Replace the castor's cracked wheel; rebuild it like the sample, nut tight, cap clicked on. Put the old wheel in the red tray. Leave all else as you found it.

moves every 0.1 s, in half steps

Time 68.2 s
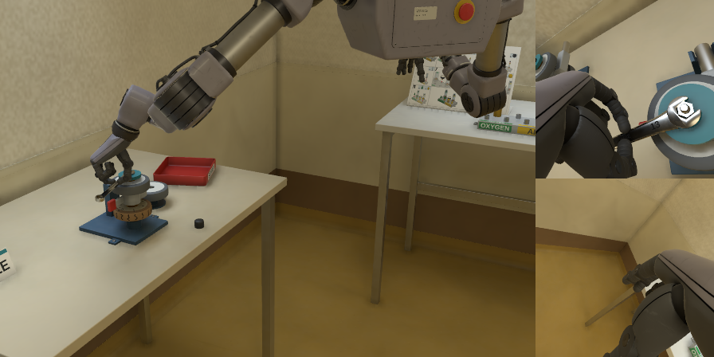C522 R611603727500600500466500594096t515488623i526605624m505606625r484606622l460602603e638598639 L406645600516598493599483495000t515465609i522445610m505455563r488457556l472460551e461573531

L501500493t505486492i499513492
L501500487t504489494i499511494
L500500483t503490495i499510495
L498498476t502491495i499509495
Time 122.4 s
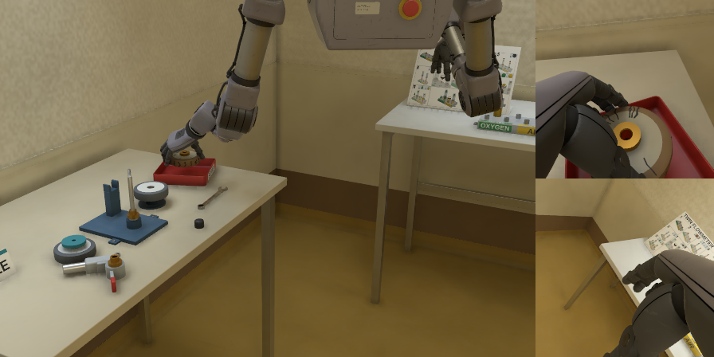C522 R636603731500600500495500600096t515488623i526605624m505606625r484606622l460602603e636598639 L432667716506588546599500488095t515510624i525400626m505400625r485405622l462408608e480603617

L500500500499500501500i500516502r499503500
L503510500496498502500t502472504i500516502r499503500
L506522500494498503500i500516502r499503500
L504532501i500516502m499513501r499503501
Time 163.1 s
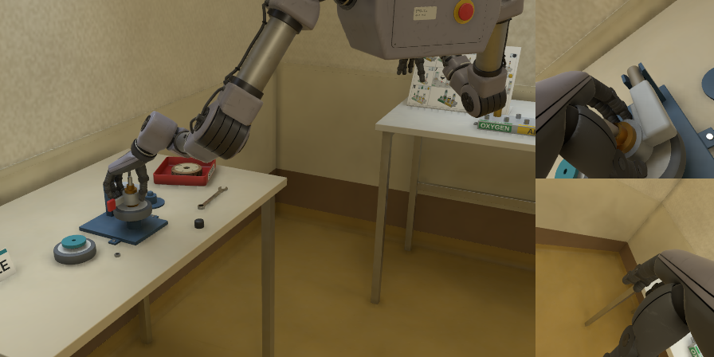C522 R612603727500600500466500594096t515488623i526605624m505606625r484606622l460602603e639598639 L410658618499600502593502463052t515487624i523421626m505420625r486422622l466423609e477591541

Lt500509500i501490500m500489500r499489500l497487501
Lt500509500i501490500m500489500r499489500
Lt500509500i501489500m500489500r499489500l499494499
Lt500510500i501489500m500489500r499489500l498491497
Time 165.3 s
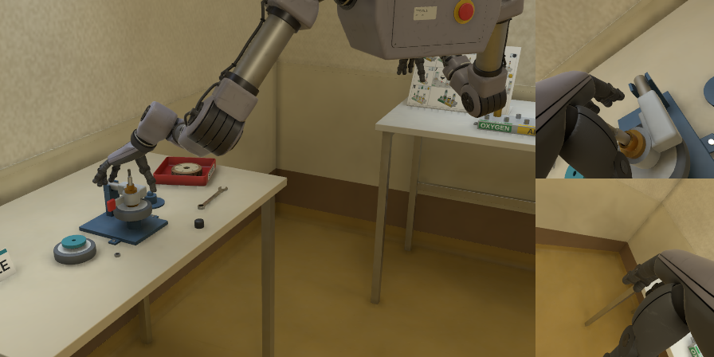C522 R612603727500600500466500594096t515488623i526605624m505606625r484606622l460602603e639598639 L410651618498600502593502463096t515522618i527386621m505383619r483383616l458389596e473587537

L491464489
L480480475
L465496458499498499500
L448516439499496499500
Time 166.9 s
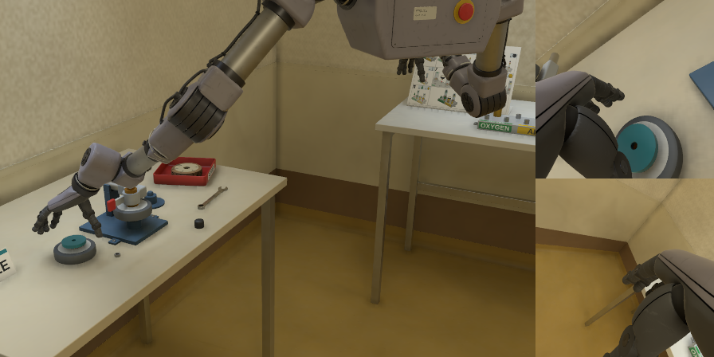C522 R612603727500600500466500594096t515488623i526605624m505606625r484606622l460602603e639598639 L382668584500600500596500471096t515522618i527386621m505383619r483383616l458389596e466581538

hold
L500518500
L503536500
L504542501
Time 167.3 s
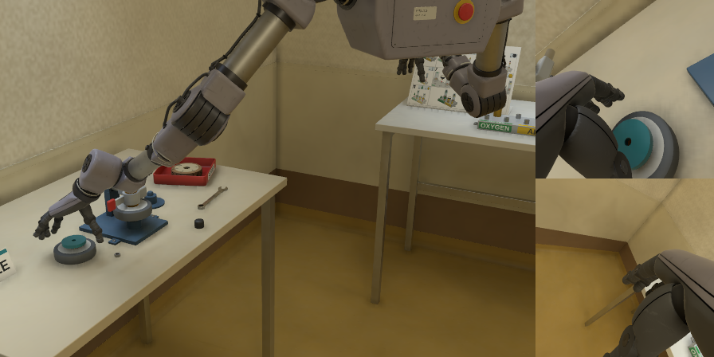C522 R612603727500600500466500594096t515488623i526605624m505606625r484606622l460602603e639598639 L382672584500600500596500471096t515522618i527386621m505383619r483383616l458389596e467584541

L501536501
L500528500
L500522500
L500512500
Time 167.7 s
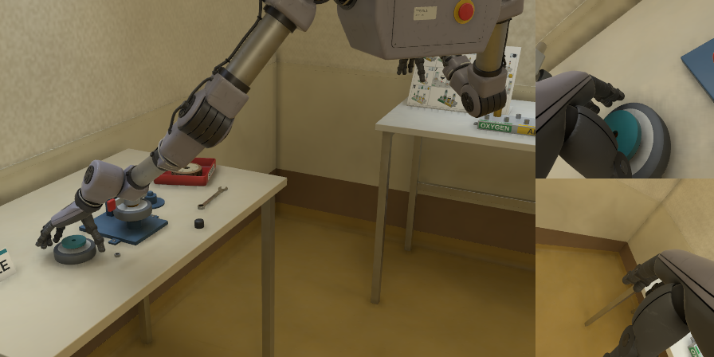C522 R612603727500600500466500594096t515488623i526605624m505606625r484606622l460602603e638598639 L382679584500600500596500471096t515522618i527386621m505383619r483383616l458389596e468587548

hold
hold
L500500500t500499500i499506502m500502501r500503502l500501501
Lt500495503i499513505m500505504r501506504l501505504
Lt500492504m500509505r501509505l502508506
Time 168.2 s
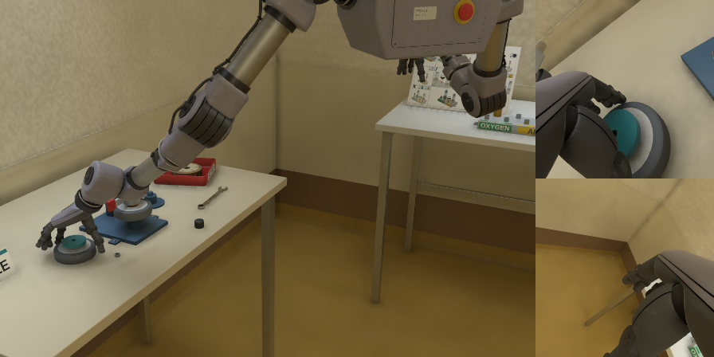C522 R612603727500600500466500594096t515488623i526605624m505606625r484606622l460602603e639598639 L382679584500600500596500471096t515521618i526394624m505385621r483386618l459390598e468588548

Lt500490505i500501500m500511504r501511504l502509506
Lt500495503m500511503r501511502l502509505
Lt500499500m500510501r500504501l501504502
Lt500495501i500501500m500498500r500503500l501503502
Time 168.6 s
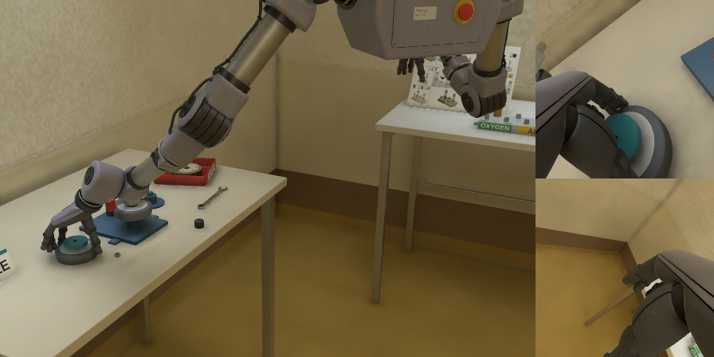C522 R612603727500600500466500594096t515488623i526605624m505606625r484606622l460602603e639598639 L382679584500600500596500471096t515514622i525399626m505397625r484398622l461400604e468588548

Lt500484504i500506502m500498500
Lt500478504i500509502m500499500
Lt501478504
L500500500t501479504i499512502m500504501r500502500l500501501
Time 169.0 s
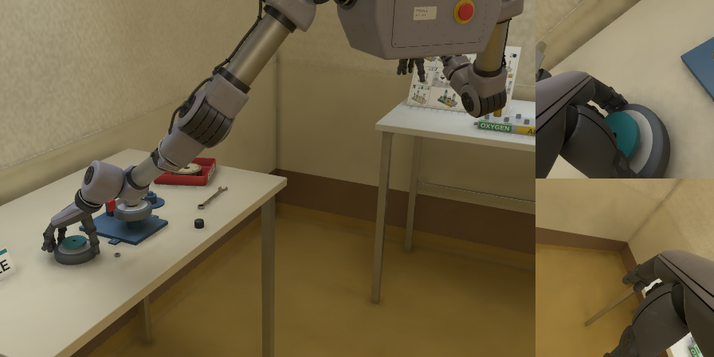C522 R612603727500600500466500594096t515488623i526605624m505606625r484606622l460602603e639598639 L382679584500600500596500471094t514507624i526398626m505397625r484399622l461402605e468587548

L499490501t502476504i498520502m500509501r500505500l501504502
L500476500t502475504i498521502m500510501r501506500l501504502
L499452501t503473503
L502430504t502470503i499517501r500504501
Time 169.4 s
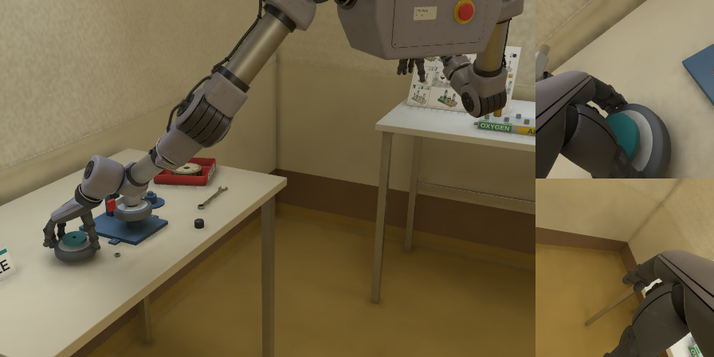C522 R612603727500600500466500594096t515488623i526605624m505606625r484606622l460602603e639598639 L382674584500600500596500471093t514509624i525402626m505399626r485404621l462406607e467585543

L507406515500500500500t502468503i499518501r500504501
L520396525
L531396540
L541402550
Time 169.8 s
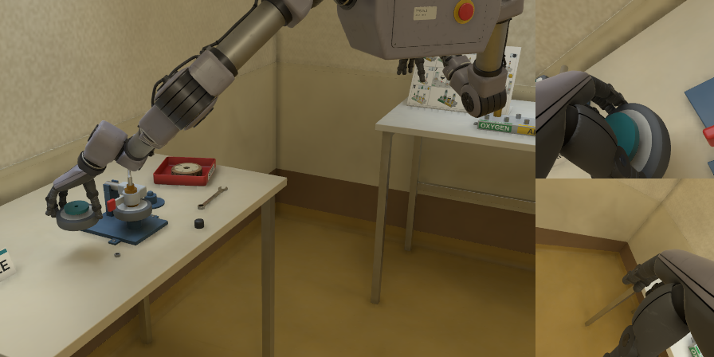C522 R612603727500600500466500594096t515488623i526605624m505606625r484606622l460602603e639598639 L386654589500600500596500471092t515507624i525401625m505398626r485404622l462406607e460570528

L551410563
L557420568
L561432575t502471503i499520502m500509500r500503500
L562444576
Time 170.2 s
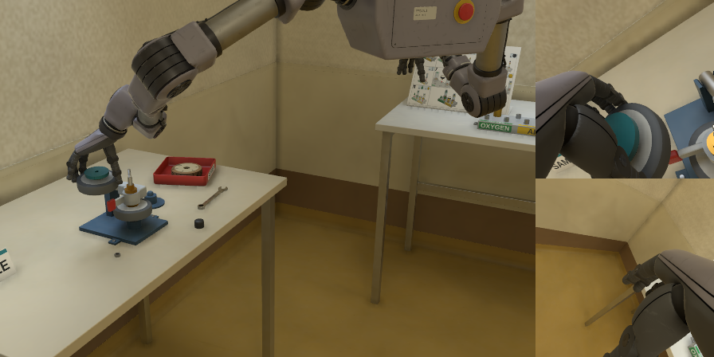C522 R612603727500600500466500594096t515488623i526605624m505606625r484606622l460602603e639598639 L397638602500600500596500471092t515507624i525401625m505398626r485404622l462406607e453557526

L564460581
L558478572
L545496554
L526508533
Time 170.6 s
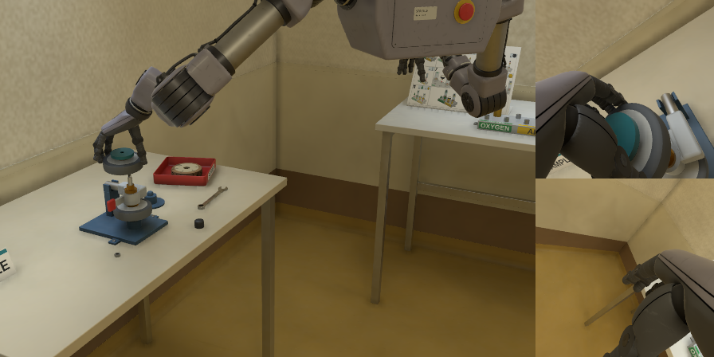C522 R612603727500600500466500594096t515488623i526605624m505606625r484606622l460602603e638599639 L409633617500600500596500471092t515507624i525401625m505398625r485404622l462406607e461573532

L510510515
hold
hold
hold
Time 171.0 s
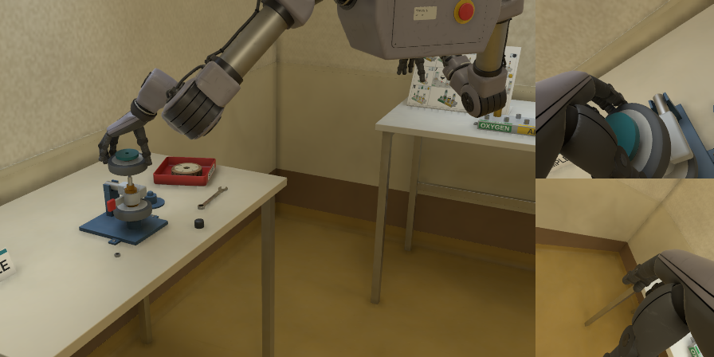C522 R612603727500600500466500594096t515488623i526605624m505606625r484606622l460602603e639598639 L411634619500600500596500471092t515507624i525401625m505398625r485404622l462406607e464578534

L499500501496500499500
L499500504490500499500t500472503i499521502r500504501
L500500506489500500500
L500502506490500499500
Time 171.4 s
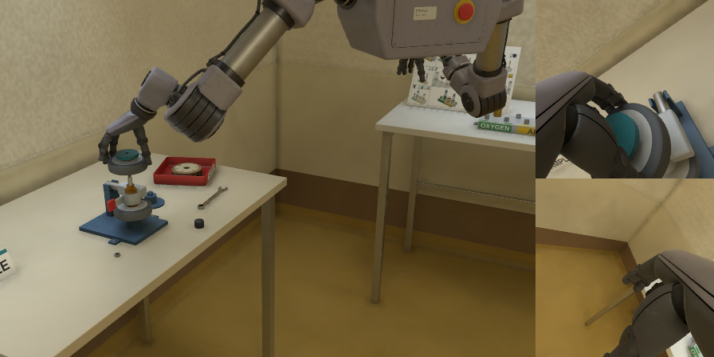C522 R612603727500600500466500594096t515488623i526605624m505606625r484606622l460602603e639598639 L411634619501600495596498471092t515507624i525401625m505398625r485404622l462406607e466581538

L500506503i499521502r500503500
L499510501497500500500
L499516499
L500520500
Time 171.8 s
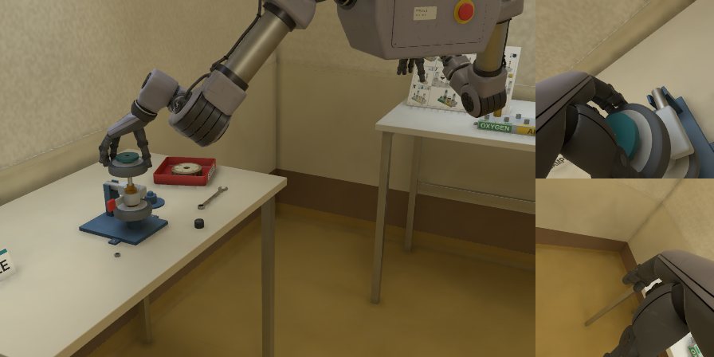C522 R612603727500600500466500594096t515488623i526605624m505606625r484606622l460602603e639598639 L411637619501600492596497471092t514508624i525402625m505398625r485404622l462406607e468585541

L500520500
L500520500t502473504i499521502
L500522500
L499520501
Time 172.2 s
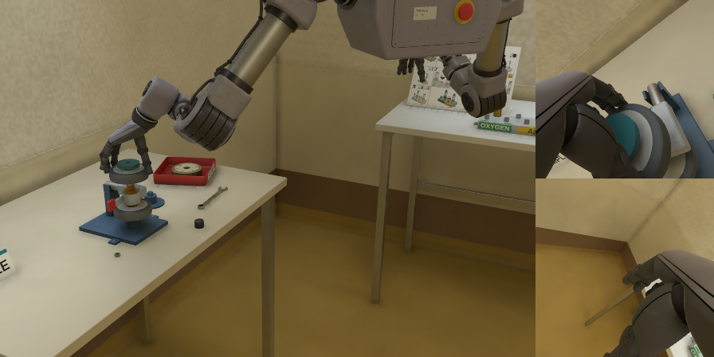C522 R612603727500600500466500594096t515488623i526605624m505606625r484606622l460602603e639598639 L411641619501600492596497471093t514509624i525402626m505399625r485404622l462406607e471587542

L500520500
L499518501
L500518500
L500516500t501473504i499520502m500508501r499503500
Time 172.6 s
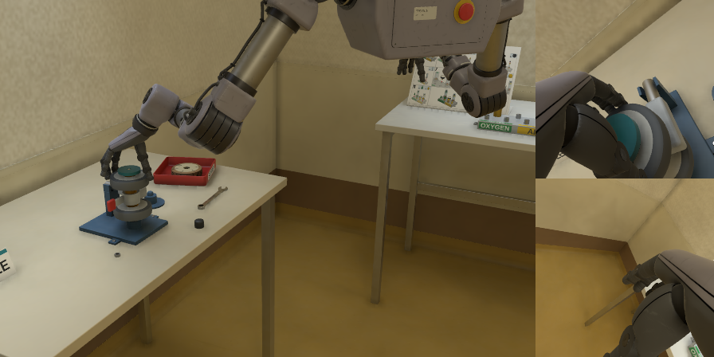C522 R612603727500600500466500594096t515488623i526605624m505606625r484606622l460602603e639598639 L411645620501600492596497471093t515509624i525402626m505399625r485404622l462406607e473590544

L499516499
L500514500
L500510500
Li499520501r499504501
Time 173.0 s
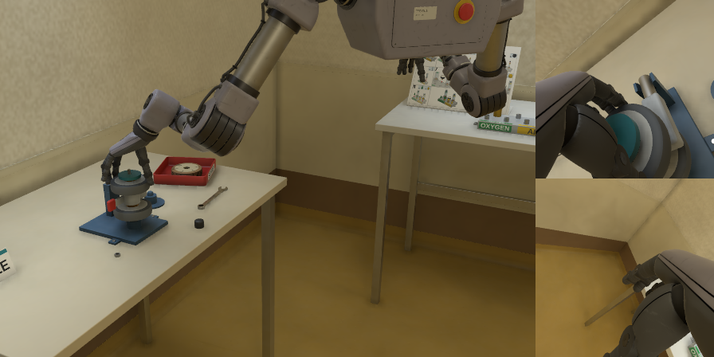C522 R612603727500600500466500594096t515488623i526605624m505606625r484606622l460602603e639598639 L411648619501600492596497471093t515509624i525402626m505399626r485404622l462406607e474591545

hold
hold
L500498500t502472504i499519502r499502500
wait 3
L500500500t501484503i499512501m500504500r499502500
Lt500497501i500502500m500501500r500501500
Lt500501500i500499500m500499500r500499500
Ll500499500
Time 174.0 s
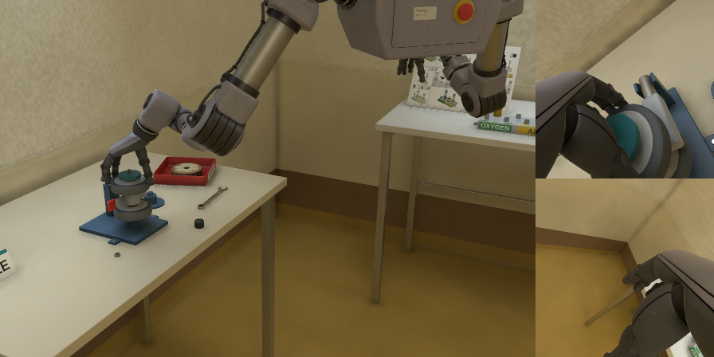C522 R612603727500600500466500594096t515488623i526605624m505606625r484606622l460602603e639598639 L410648619501600492596497471096t515511623i525401625m505398626r485404622l462406607e474591545

Li500499500m500499500r500498500l500498499
Lt500501500m500499500
Lt500503499i500497500m500496500r500496500l499496498
Lt500508496i501490497m500492498r499491499l499494497
Lt500508496i501490496m500491497r499486497l497487493
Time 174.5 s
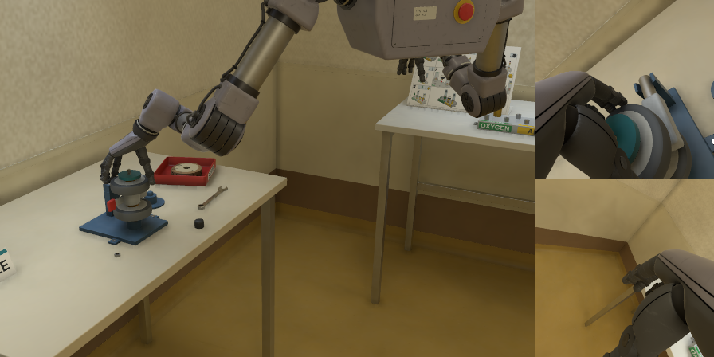C522 R612603727500600500466500594096t515488623i526605624m505606625r484606622l460602603e639598639 L411648620501600492596497471096t515516621i526394624m505392625r484397621l462405607e474591545

Lt500505497i501493496m500494497l498489494
Lt501501499i501492496l498491495
Lm500499499r500498499l499497498
L500496500
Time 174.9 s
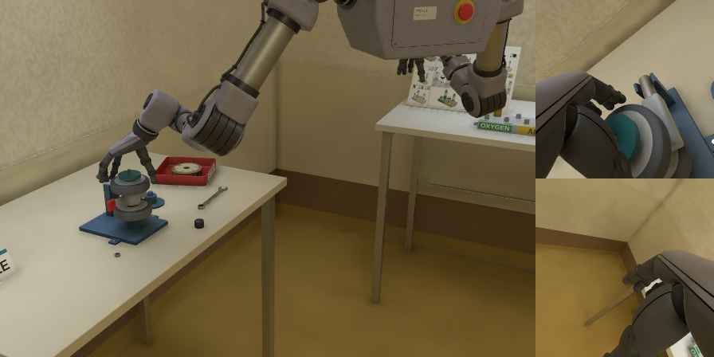C522 R612603727500600500466500594096t515488623i526605624m505606625r484606622l460602603e639598639 L411648620501600492596497471096t515518620i526390623m505388622r483388619l460395601e474591545

L500486500l499497498
L500474500
L499462499
L500452500
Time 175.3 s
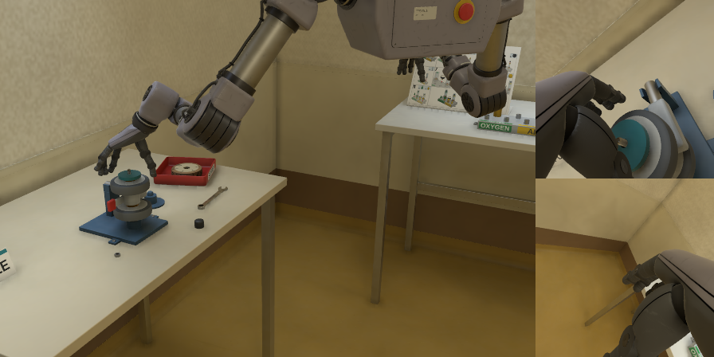C522 R612603727500600500466500594096t515488623i526605624m505606625r484606622l460602603e639598639 L410644619501600492596497471096t515518620i526390623m505388622r483388619l459392599e472588543

L500448500
L500454500
L500474500
hold
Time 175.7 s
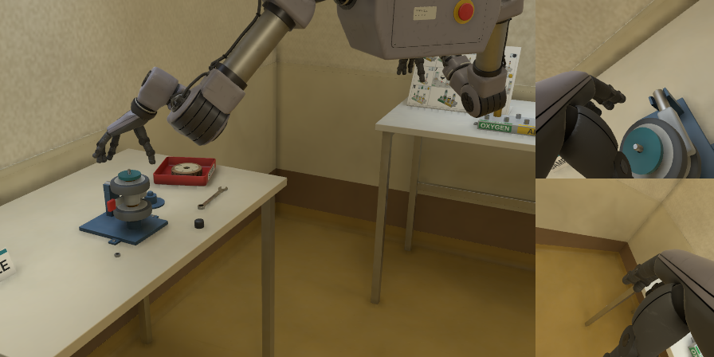C522 R611603727500600500466500594096t515488623i526605624m505606625r484606622l460602603e639598639 L411635619501600492596497471096t515518620i526390623m505388622r483388619l459392599e467583540

hold
hold
Ll500499499
Lt500499501i500498499m500513501r500505501
Lt500497502i500501500m500544492r503531501l503515507
